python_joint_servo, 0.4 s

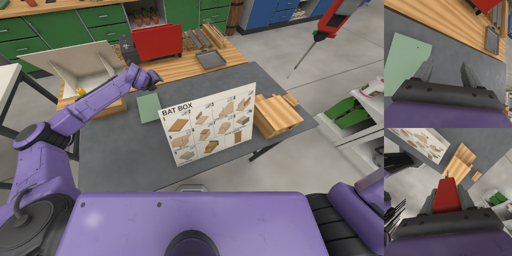R joints 155 25 32 52 78 151 -124, 503 -347 525, -3 -4 -100, 92 -40 -1, 46. L joints 69 48 111 100 24 78 61, 657 192 168, 68 -8 -73, 33 -86 40, 66. Torso joints 797. Base. Head 0 60. Camera 117 -1 636, 50 0 -87, 0 -100 0
right.servo_j([2.698, 0.442, 0.555, 0.901, 1.364, 2.641, -2.159])
right.gripper.move(0.046)
left.servo_j([1.197, 0.829, 1.940, 1.749, 0.418, 1.358, 1.068])
left.gripper.move(0.066)
torso.move(0.797)
base.move(0.000, 0.000, 0.000)
head.move(-0.001, 1.052)

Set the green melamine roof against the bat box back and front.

right.servo_j([2.700, 0.440, 0.552, 0.900, 1.363, 2.644, -2.163])
right.gripper.move(0.036)
left.servo_j([1.208, 0.717, 1.855, 1.370, 0.427, 1.317, 0.778])
